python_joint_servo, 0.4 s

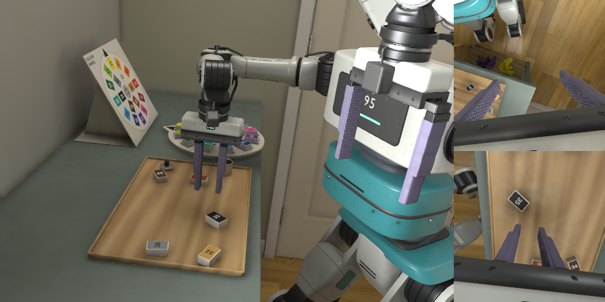R joints 85 41 -78 112 -90 100 14, 413 -156 69, 0 0 -100, 84 -55 0, 37. L joints 142 52 -101 114 -49 105 -116, 319 222 285, 0 0 -100, 0 100 0, 128. Torso joints 270. Base. Camera 760 633 551, -40 -82 -41, -91 40 8
right.servo_j([1.491, 0.710, -1.366, 1.952, -1.569, 1.737, 0.243])
right.gripper.move(0.037)
left.servo_j([2.470, 0.910, -1.755, 1.984, -0.850, 1.831, -2.020])
left.gripper.move(0.128)
torso.move(0.270)
base.move(0.000, 0.000, 0.000)

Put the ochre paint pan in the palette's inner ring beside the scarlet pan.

right.servo_j([1.512, 0.389, -1.392, 1.679, -1.610, 1.727, 0.495])
left.servo_j([2.469, 0.911, -1.755, 1.984, -0.849, 1.831, -2.021])
